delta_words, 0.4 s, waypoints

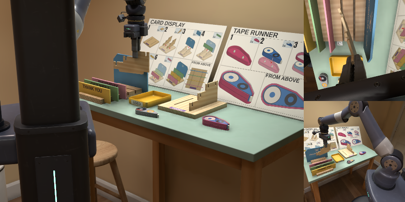R -64 350 1828, -1 100 -2, 45 2 89, 5. Base. Camera 514, 0 28 96, 100 1 0

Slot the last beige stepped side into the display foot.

R right 75 up 20 near 52 tipnear 2 ccw 29 close 5 B500500500
